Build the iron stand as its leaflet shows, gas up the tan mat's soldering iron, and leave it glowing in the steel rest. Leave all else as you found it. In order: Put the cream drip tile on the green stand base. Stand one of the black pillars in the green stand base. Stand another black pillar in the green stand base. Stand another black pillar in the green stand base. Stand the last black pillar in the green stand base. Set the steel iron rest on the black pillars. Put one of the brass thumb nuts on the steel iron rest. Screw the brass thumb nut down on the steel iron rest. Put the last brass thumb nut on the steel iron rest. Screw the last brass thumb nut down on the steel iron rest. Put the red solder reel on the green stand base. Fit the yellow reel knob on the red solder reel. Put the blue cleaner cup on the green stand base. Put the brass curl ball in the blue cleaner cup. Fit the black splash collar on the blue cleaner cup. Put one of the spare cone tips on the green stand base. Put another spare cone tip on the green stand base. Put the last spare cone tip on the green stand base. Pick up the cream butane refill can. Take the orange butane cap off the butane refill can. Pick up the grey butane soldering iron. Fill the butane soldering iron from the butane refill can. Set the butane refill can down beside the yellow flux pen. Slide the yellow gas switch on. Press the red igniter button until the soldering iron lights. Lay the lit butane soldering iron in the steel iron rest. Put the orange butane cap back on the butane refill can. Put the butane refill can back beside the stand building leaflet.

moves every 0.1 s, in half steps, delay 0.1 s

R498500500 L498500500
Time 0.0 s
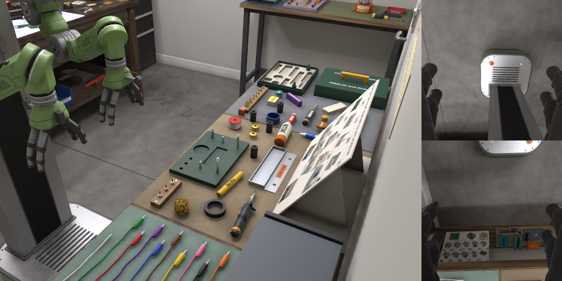C534 R400645457500600500548500588126t518426647i518574647m482574647r482426647e330610477 L431646515500600500452500412126t518574647i518426647m482426647r482574647e378610563

R498494500 L498494500
R498480500e500482500 L498482502e500482500
R498464502e500466500 L498464502e500466500
R498452502e500454500 L500450502e502458498
R498448502e500450500 L498448500e502456498
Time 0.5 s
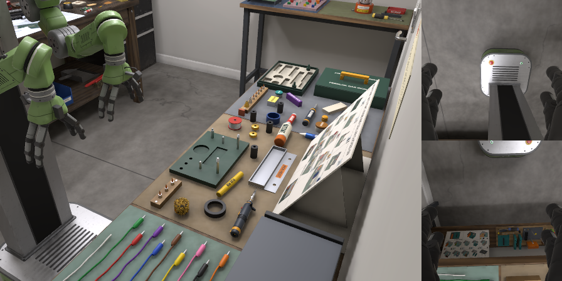C534 R400640457500600500548500588126t518426647i518574647m482574647r482426647e330606477 L431640515500600500452500412126t518574647i518426647m482426647r482574647e378606563

R500450500e502452500 L498450500e500454500
R500452500e500452500 L498452500e500452500
R498454502e500454500 L500454502e500454500
R498456502e498458500 L498458502e500456500
R498468500e500466500 L498468502e498462502
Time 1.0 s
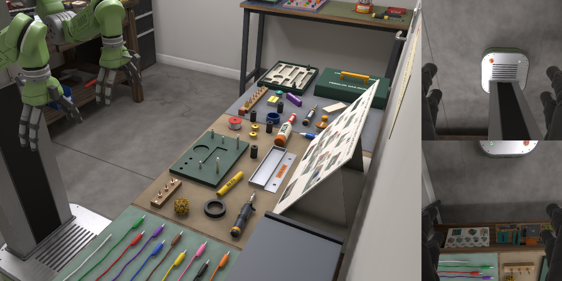C534 R400627457500600500548500588126t518426647i518574647m482574647r482426647e331594477 L432628515500600500452500412126t518574647i518426647m482426647r482574647e378594563

R498484500e500482500 L498484500e498478502
hold
hold
hold
hold
R498500484500506500500 L506496500500486500500
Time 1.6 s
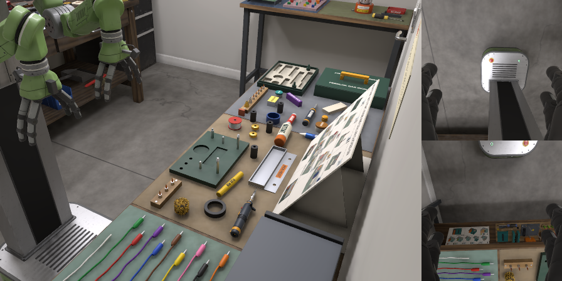C534 R400624457500600500548500588126t518426647i518574647m482574647r482426647e330589477 L431625515500600500452500412126t518574647i518426647m482426647r482574647e378589563

R496504462500512500500 L514496498500468500500
R494508432500522500500 L526494496500444500500
R492512406500530500500 L538494492500424500500
R490512386498534500500 L546494490500408500500
R482514378498536500500 L548494490500402498500
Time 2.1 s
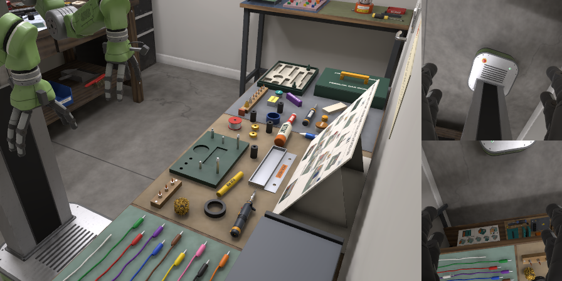C534 R399626444500600501561499579126t518426647i518574647m482574647r482426647e334590475 L437624514499600500488500401126t518574647i518426647m482426647r482574647e382589560

R468514380498538500500 L548492490500400498500
R450514386498538500500 L548492492500398498500
R432516396498540500500e502504474 L546492492500398500500
R420516404498542500500e494500478 L546490492500400500500
R416516412498544500500 L548490492500400498500
